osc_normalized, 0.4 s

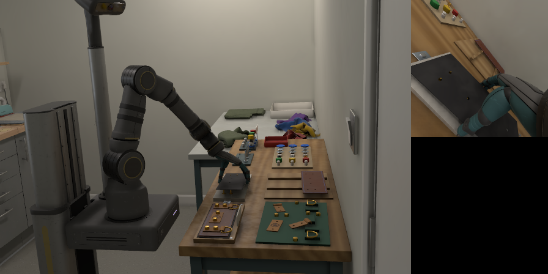R 357 268 28, 2 -5 -100, 100 2 2, 81, tips 13 -10 103, 18 90 104, 4 87 105. Base. Camera 585 -1309 546, -19 96 -22, 98 19 -6

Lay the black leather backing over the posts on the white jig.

[0.000, 0.000, 0.003, 0.000, 0.000, 0.000, -0.78, 0.000, 0.000, 0.000, 0.000, 0.000, 0.000, 0.000, 0.000, 0.000, 0.000, 0.000, 0.000]
